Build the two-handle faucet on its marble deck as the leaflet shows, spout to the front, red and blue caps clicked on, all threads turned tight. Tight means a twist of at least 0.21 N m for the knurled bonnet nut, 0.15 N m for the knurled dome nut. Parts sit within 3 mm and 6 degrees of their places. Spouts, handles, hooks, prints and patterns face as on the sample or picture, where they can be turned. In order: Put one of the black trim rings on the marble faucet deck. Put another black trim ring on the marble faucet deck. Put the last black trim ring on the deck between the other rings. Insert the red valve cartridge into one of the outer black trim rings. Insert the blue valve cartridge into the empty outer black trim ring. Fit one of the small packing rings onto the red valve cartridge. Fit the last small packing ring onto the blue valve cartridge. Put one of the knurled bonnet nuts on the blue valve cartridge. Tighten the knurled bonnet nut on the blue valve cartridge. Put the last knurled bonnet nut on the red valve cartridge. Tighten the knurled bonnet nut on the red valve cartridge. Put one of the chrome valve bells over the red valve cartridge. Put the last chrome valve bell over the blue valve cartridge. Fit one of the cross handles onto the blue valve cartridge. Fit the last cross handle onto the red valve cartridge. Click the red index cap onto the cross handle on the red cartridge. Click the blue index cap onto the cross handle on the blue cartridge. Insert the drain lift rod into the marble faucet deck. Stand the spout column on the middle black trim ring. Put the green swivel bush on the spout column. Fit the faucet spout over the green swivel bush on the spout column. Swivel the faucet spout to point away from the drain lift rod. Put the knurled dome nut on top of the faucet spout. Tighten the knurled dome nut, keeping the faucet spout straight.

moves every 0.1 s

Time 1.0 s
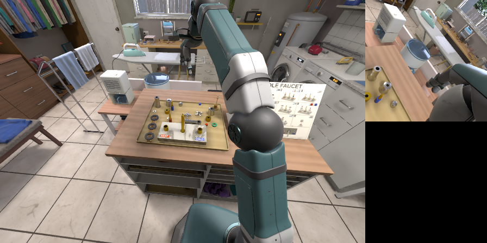C545 R500558390500600500473500596096t515488623i521606624m504606625e533549289

hold
B501500504
B503500516
B506500532
R499500500 B509500547
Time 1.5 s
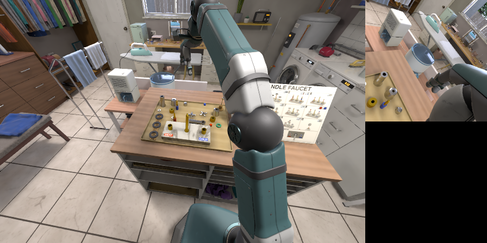C545 R500558390500600500473500596096t515488623i521606624m504606625e534549289

R499500500 B511501557
R499500500 B512501565
B513501569
B513501569
B512501565
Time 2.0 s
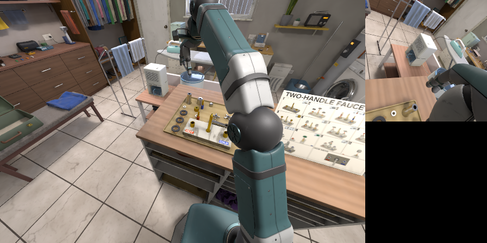C546 R500558390500600500473500596096t515488623i521606624m504606625e535549288

B511501558
B509501548
B507500534
R501500499 B504500519
hold
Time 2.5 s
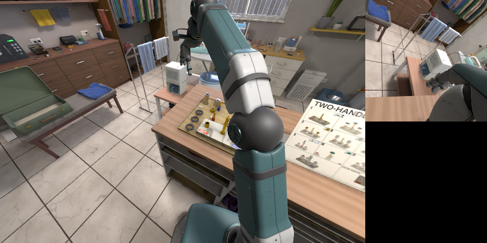C546 R500558390500600500473500596096t515488623i521606624m504606625e534549289

R501499500
hold
hold
hold
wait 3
Re501494497
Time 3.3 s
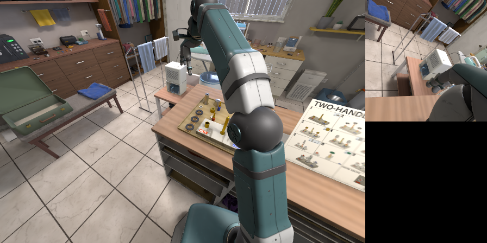C545 R500558390500600500473500596096t515488623i521606624m504606625e533549289

hold
Re502490494
R500501500e502488493
Re502486493
Re502486494
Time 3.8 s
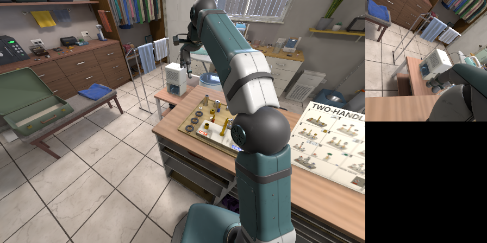C545 R500562390500600500473500596096t515488623i521606624m504606625e534547286

Re502485494
Re502484494
Re502483493
Re502482493
Re502481494
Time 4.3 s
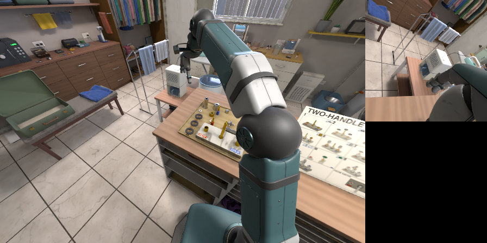C545 R500568390500600500473500596096t515488623i521606624m504606625e535545283

Re502481494
Re502480494
Re502479495
Re501479495
Re501479496
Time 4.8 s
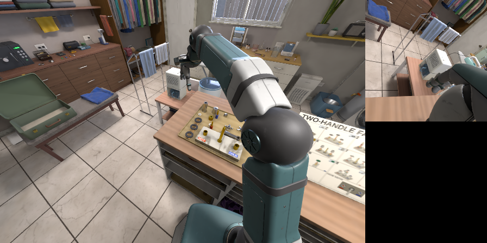C545 R500578390500600500473500596096t515488623i521606624m504606625e536544280

Re501478496
Re501477497
Re501477497
R501501500e501478498
Re500479499
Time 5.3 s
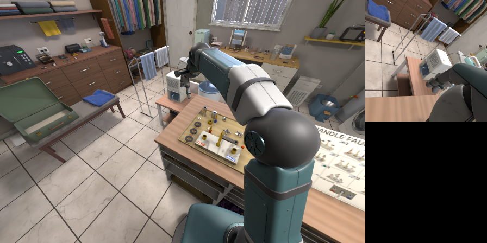C545 R500589390500600500473500596096t515488623i521606624m504606625e536543278

Re500479499
Re500479500
Re500480500
Re500480501
Re500480501
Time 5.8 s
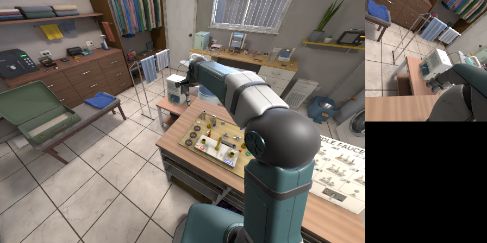C545 R500601390500600500473500596096t515488623i521606624m504606625e536543278

Re499480502
Re499480502
Re499480503
Re499480503
Re499481503
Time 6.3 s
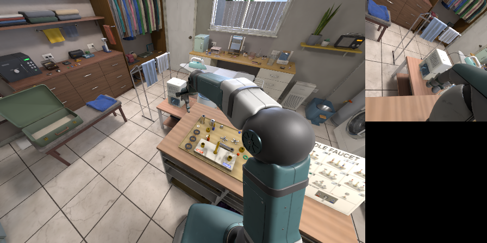C545 R500612390500600500473500596096t515488623i521606624m504606625e536543280

Re499482503
Re499482504
Re499482504
Re499482505
R500499500e498482505
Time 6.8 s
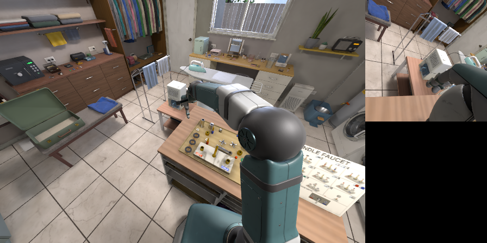C545 R500624390500600500473500596096t515488623i521606624m504606625e535545282

Re498482505
Re498483506
Re498483506
Re498483506
Re498484507
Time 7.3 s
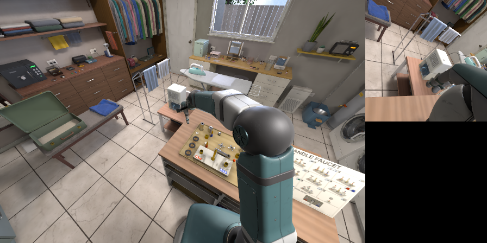C545 R500635390500600500473500596096t515488623i521606624m504606625e534547286

Re498486506
Re499488505
Re499489505
R500499499e499490504
Re499491504
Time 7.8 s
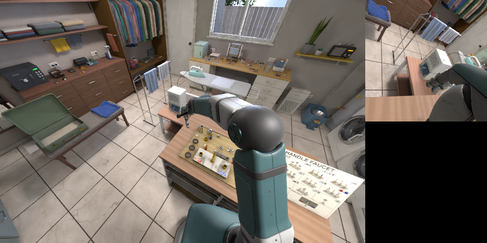C545 R500644390500600500473500596096t515488623i521606624m504606625e533549289

Re499492504
Re499493504
hold
Re499495502
hold
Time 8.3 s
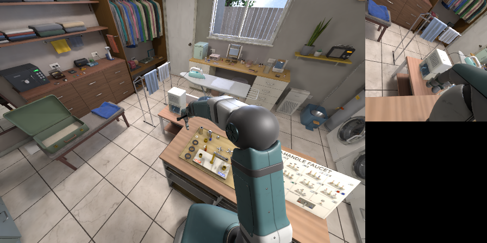C546 R500649390500600500473500596096t515488623i521606624m504606625e533551291

Re499496502
hold
hold
hold
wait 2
Ri499500500m500490500
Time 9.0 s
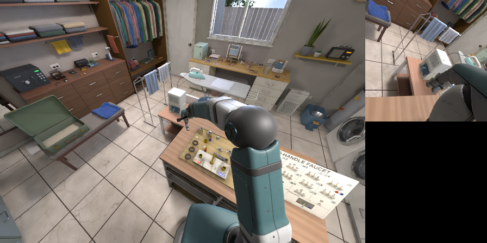C545 R500650390500600500473500596096t515488623i521606624m504606625e533551291

Ri497500500m500466493
Ri495500500m501445471
Ri495500500m502450457
Rm502472461
Rm501491478
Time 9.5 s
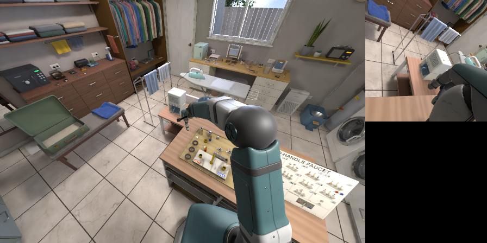C545 R500650390500600500473500596072t515488623i516605624m506546586e533551291

hold
Rm500499494
hold
hold
hold
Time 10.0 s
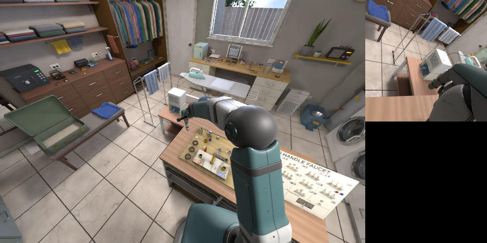C545 R500650390500600500473500596072t515488623i515605624m506543574e533551291

R504505502500501500500t500507502i500488502
R509512504500502500500t500512502i500483502
R515524506500503500500t500511501i500484501
R520535508500504500500t500511500i500489500
R523541509500504500500t500509500i500496500
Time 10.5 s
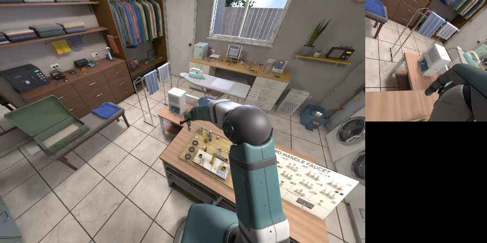C545 R506660393500600500477500597050t515500625i515587626m506543574e534555297

R524543509500504500500t500503500i500499500
R525544509500504500500t500509500i500489499m500500499
R524544510500504500500t500502500i500499500m500501500
R524545510501504500500t500502500
R524545509501504500500t500501499m500500501
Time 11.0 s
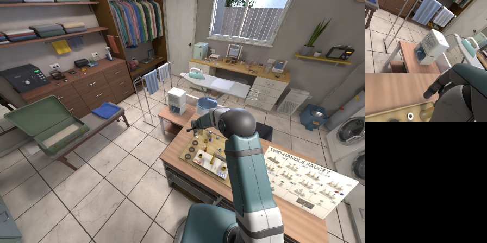C545 R519684398500600500485500599040t515508625i515583626m506544574e536568309

R525544509500504500500
R524544509500504500500t500501500
R524545509501504500500
R523545509501504500500
R522543508500504500500
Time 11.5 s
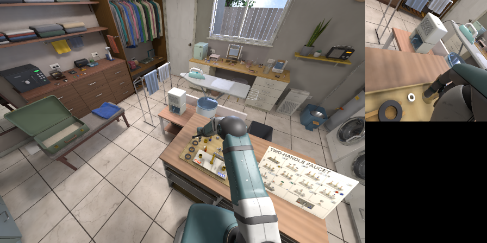C545 R531709403500600500493500600040t515509625i515584626m506544575e541587320

R520539507500504500500
R515529505
R509518503501501500500
R504509502
hold
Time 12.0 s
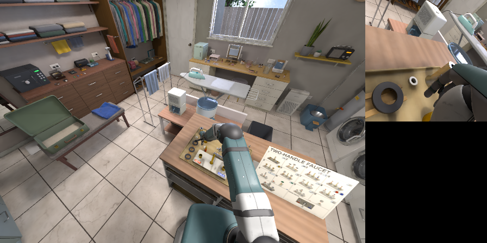C545 R538723406500600500497500600040t515509625i515584626m506544575e544600325

R501499500500500500500
hold
R500500500
R500502500
R500504500
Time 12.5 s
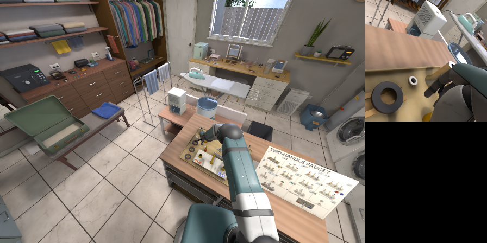C545 R538723406500600500497500600040t515509625i515584626m506544575e544600325

R500505500
R500506500
R500505500
R500505500
R500505499
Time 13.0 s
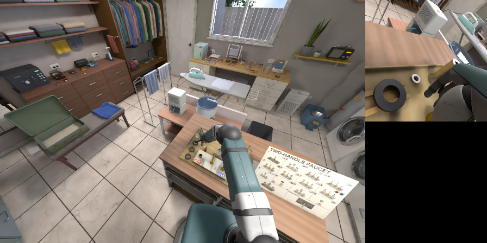C545 R538726406500600500497500600040t515509625i515584626m506544575e544603325

R500506499
R500506500
R501505500
R501504500
R500505500
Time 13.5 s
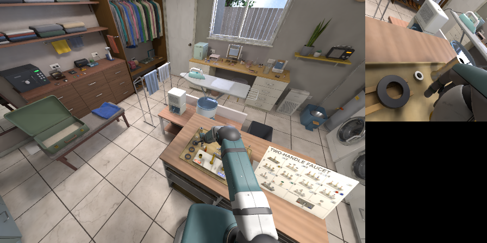C545 R538729406500600500497500600040t515509625i515584626m506544575e544605326

R500506500
R500506500
R500505500
R500506499
R500500500
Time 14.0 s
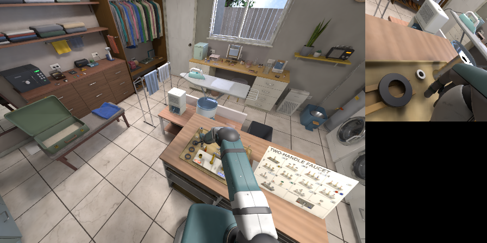C545 R538731406500600500497500600040t515509625i515584626m506544575e544607326

hold
hold
hold
hold
hold
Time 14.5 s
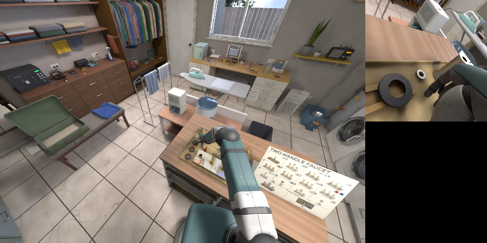C545 R538731406500600500497500600040t515509625i515585626m506544575e544607326

R499496499500499499500t500492500i500508500
R498492499500497498500i500510500
R495491499501494496500i500507500
R493491499502490494500i500501500
R490490499503487492500
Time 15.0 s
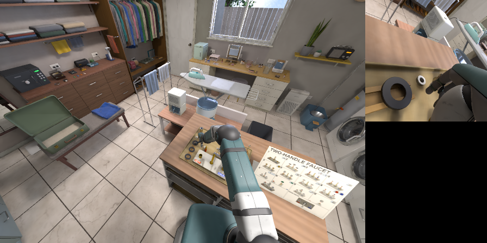C545 R536727406507600503485498599052t515501625i515593626m506544575e543603325

R488491498504486491500
R488492498504485491500
R488492498503485490500
R487493498503486490500
R487494498504486491500
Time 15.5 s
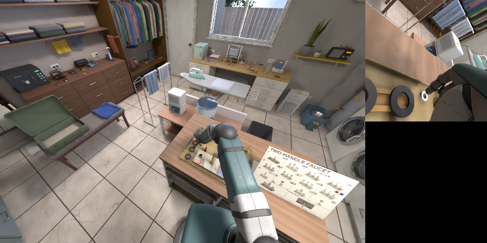C545 R530722405523596514458497591052t515501625i515592626m506544575e539599324

R487494498504487491500
R487496498503489493500
R491503498501493496500
R495508499
R497507499
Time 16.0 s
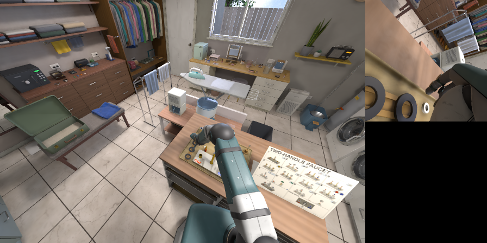C545 R525723404529593521445498584052t515501625i515592626m506544575e536599324

hold
hold
hold
R500504501t500503500i500497500
R499509501
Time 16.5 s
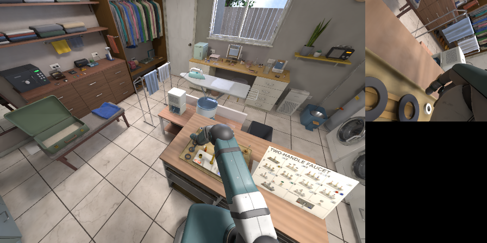C545 R525725404529593521445498584050t515502625i515591626m506544575e535600324

R499512501t500503500i500497500
R499512501t500503500i500497500
R499511501t500503500i500497500
R499508500t500503500i500497500
R500504500t500503500i500497500
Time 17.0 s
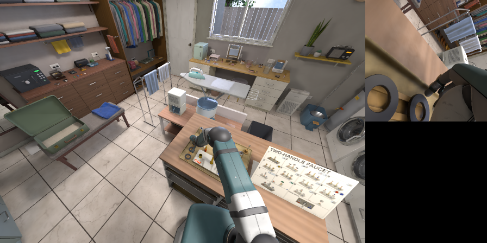C545 R524730405529593521445498584043t515507625i515586626m506544575e535605325

Rt500503500i500496500
Rt500503500
Rt500503500i500496500
Rt500503500i500496500
Rt500503500i500496500
Rt500503500i500495500
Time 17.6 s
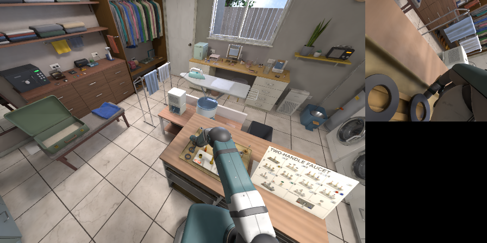C545 R524730405529593521445498584036t515511625i515580626m506544575e535606325

Rt500503500i500495500
Rt500503500i500495500
Rt500504500i500494500
R500494499t500501500i500497500
R501485499t500505499i500494499m500500498
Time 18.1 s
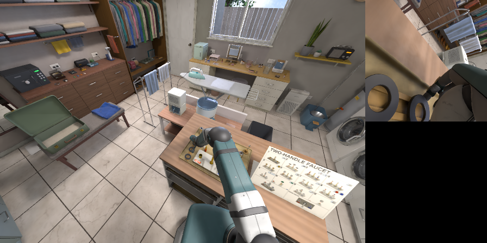C546 R524729405529593521445498584031t515513625i515575626m506543575e535605325

R503473495t501510499i501491498m500500497
R507464491t501511499i501490498m500500497
R512459484500501500500t501513499i501488498m500500497
R517459478500502500500i501489498m500500497
R521461473500503500500m500500497
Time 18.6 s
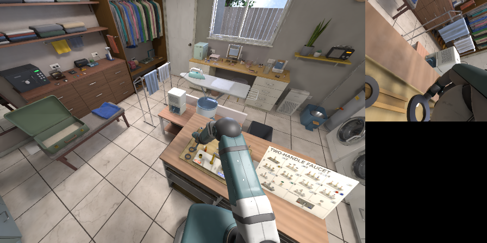C545 R529710398530593521447498585030t515514625i515574625m506544570e538585319

R524465470499504500500t500512498m500500497
R525468468499504500500
R527472466499505500500m500500497
R529475465499505500500
R530478463500506500500t501511499m500500497
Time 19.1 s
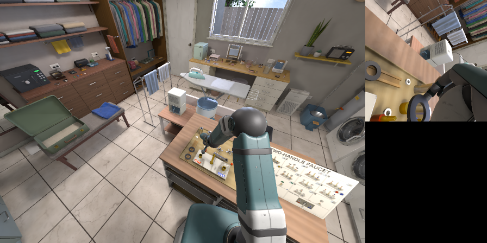C545 R542693380531593518454498589030t515514624i515574625m506544566e544565307

R531483462500506500500
R532487461499507500500
R532493460499507500500t501512499m500501498
R532499460499508500500
R532508461500508500500
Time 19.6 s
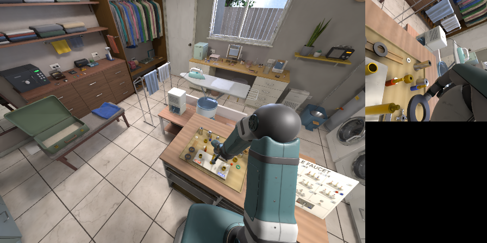C545 R558688358533593514466498594030t515514624i515574625m506544563e552554297

R530518463500508499500
R526530469499507500500
R520539476499506500500
R514543484500504500500
R509542491
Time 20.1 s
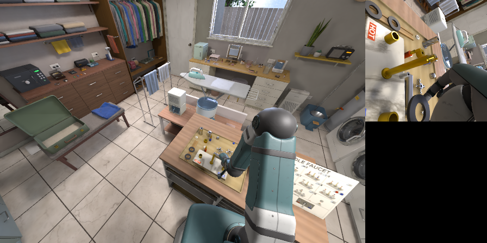C545 R570705343534593510478498597030t515514624i515574625m506545563e561566307

R504533496500501500500
R502521498
R501510499
hold
hold
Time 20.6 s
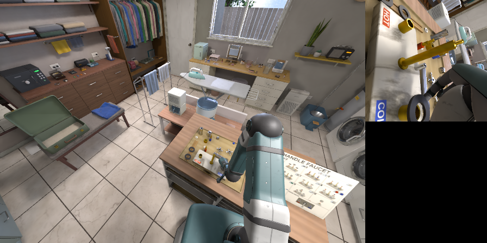C545 R571715342535593509479498598030t515514624i515574625m506545563e563577314

hold
hold
R500502501
R501503501
R501504502500500500500
R502504502
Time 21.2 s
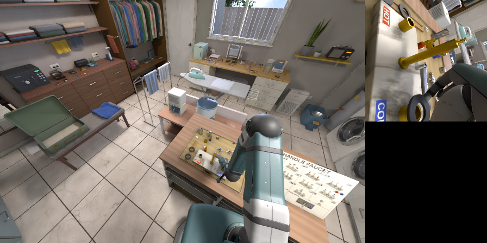C545 R571716343535593509479498598030t515514624i515574625m506545563e564578315

R502505502
R502504503
R502502502
R501501500500500500500
hold
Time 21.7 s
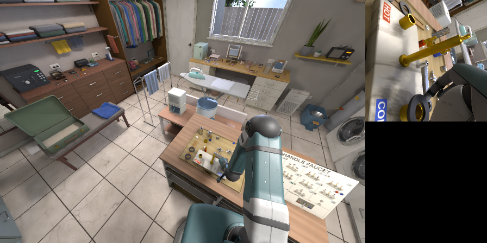C545 R572718343535593509479498598030t516514624i515574625m506545563e564580315

R500500501
R500501501t499512498
R500506500
R500512499
R500513500
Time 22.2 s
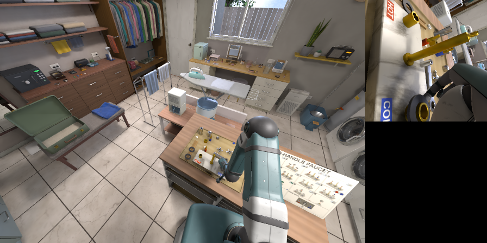C545 R572721343535593509479498598030t514514624i515574625m506545563e565583317

R500510500
R500505500
hold
hold
Rt501509500i501492499
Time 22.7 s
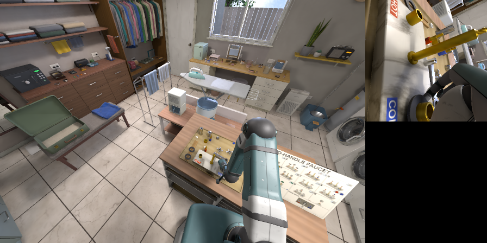C545 R572723343535593509479498598030t514514624i515574625m506545563e565585318

R500499500t500503500i500497500
Rt500499500i500501500
R500499500t500497500i500503500
R500495500t500495500i500505500
R500490499t501492500i500511500m500499505
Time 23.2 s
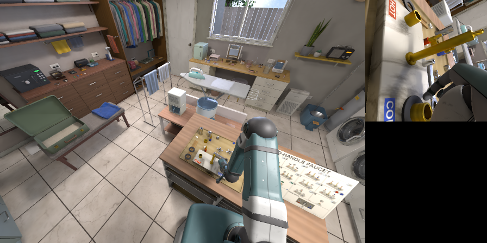C545 R572722343535593509479498598036t514510624i515578626m506545563e565584317

R500489499t501496500i500508500m500498507
R500490500t501500500m500498508
R500494500m500500506
Rm500501505
hold
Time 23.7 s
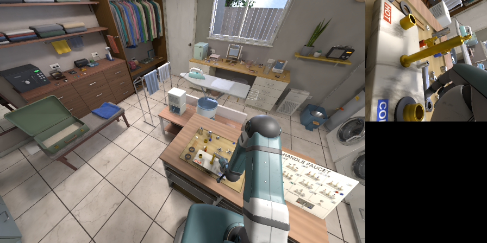C545 R572718343535593509479498598041t515508624i515585626m506543573e564580315

R500500500
R500498500t500494500i500506500
R500491501t500493500i500507500
R498483502
R494469504500498500500
